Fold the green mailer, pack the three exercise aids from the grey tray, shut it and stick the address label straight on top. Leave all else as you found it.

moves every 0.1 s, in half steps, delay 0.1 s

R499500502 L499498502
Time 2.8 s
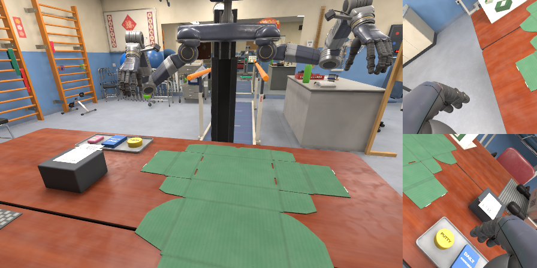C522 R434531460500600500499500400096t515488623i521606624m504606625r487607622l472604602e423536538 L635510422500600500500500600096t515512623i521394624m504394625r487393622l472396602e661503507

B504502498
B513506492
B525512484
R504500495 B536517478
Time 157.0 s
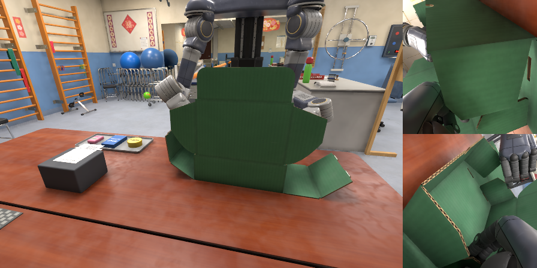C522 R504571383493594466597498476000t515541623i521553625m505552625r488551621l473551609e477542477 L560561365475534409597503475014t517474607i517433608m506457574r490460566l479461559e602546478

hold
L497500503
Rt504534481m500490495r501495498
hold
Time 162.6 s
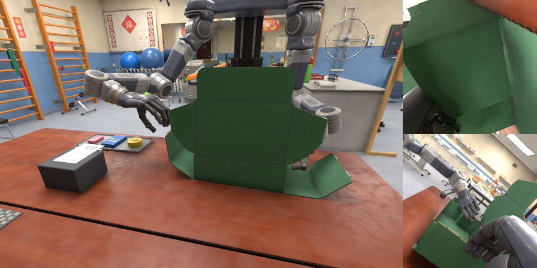C522 R470550399546588489586453481045t515517624i521577626m504577625r488578621l473579610e457529471 L558566359468535412594504467014t517474607i517433608m506456574r490460566l479461559e606547469

R529546491499500491500 L499524502m500500504
R538540488498500489500
R550522486497500486500
R557504484496500482500
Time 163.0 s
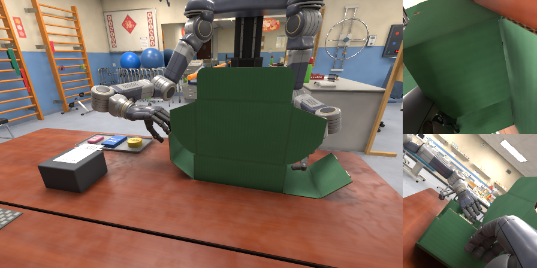C522 R477558397553584488582446482045t515517624i521577626m504577625r488578621l473579610e461531471 L558566359468535412594504467014t517474607i517433608m506457573r490460566l479461559e606547469

R562494482496500482500 Lm501500504
R564494482496500482500
R566498483496500482500 Lm501500505
R566502483497500484500i500501500 Lm500500505
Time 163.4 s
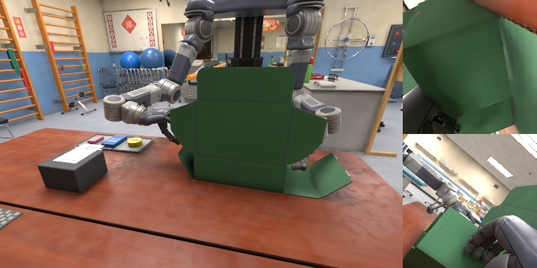C522 R491557393565575486573434484045t515517624i521576626m504576625r488578621l473579610e467535470 L558566359468535412594504467014t517474607i517433608m506457573r490460566l479461559e606547469

R563504484499500491500e519512500
R562504486499500502500e513510505
R550504490503500514500m500502501
R530504494506500525500
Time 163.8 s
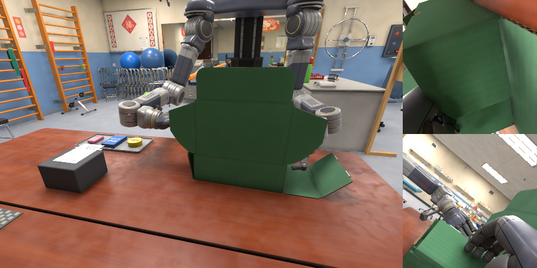C522 R504557390567573485571432484047t515515624i521577626m504576625r488578621l473579610e472537470 L558566359468535412594504467014t517474607i517433608m506457574r490460566l479461559e606547469

R519506494506500532500
R517508495507500534500t501503500
R514510497508500532500t501504500m499501500
R511510498507500528500
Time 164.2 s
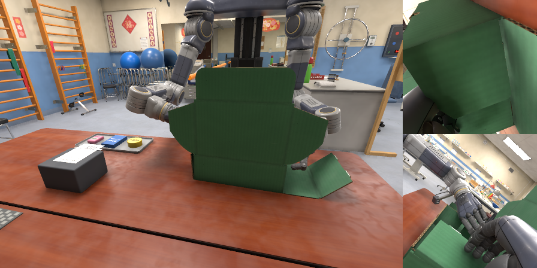C522 R507558390548587489585451481048t515514624i521577626m504577625r488578621l473579610e471537470 L558566359468535412594504467014t517474607i517433608m506457574r490460566l479461559e606547469

R510508497505500521500t501505500
Rm500501501
hold
Rt501505500 Lm499500503
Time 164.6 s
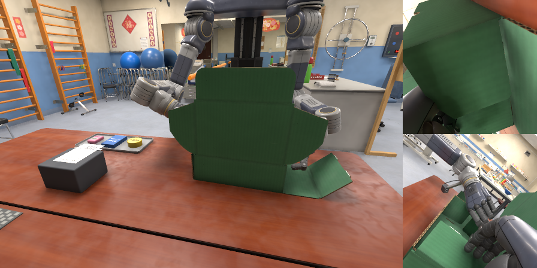C522 R508559389537593492590462480047t515515624i521577626m504577625r488578621l473579610e471536469 L558566359468535412594504467014t517474607i517433608m506457574r490460566l479461559e606547469

Rt500506500
R503506497501500509500t500502500i500495500m500495500r500496500l500496500
R507512498505500523500t500501500
R507518498508500532500i500494500m500494500r500496500
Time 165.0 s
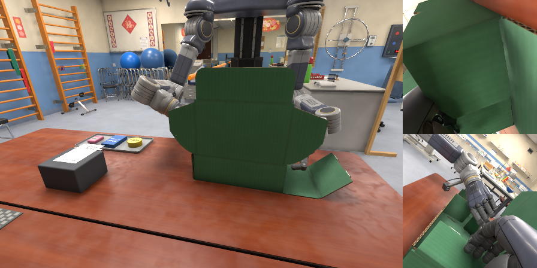C522 R508560389532594492592467480045t515515625i521574626m504576626r488575621l473577610e471536469 L558566359468535412594504467014t517474607i517433608m505457574r490460566l479461559e606547469

R503522497509500533500t500501500i500494500m501494500r500496500l500496500
R501524498508500532500i500497500m501499500r500496500l500496500
R499524497506500530500t500509499i500497499m500499499r500494500l500494500 Lm501499504
R498522499505500523500
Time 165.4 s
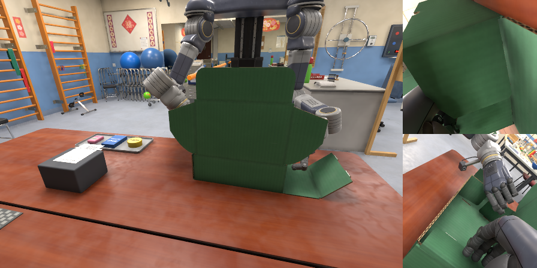C522 R508564390509600498597491479040t515516625i521569626m504572626r488570621l473572610e469534466 L559566359468535412594504467014t517474607i517433608m505457574r490460566l479461559e606547469

R496518499502500513500t500508499i500496499m500497499r500495500l500496500
R494516500i500496500m500497500l500497500
R494518500i500496500m500497500r500497500l500497500 Lm500500503
R494518500t500503500i500496500m500498500l500497500
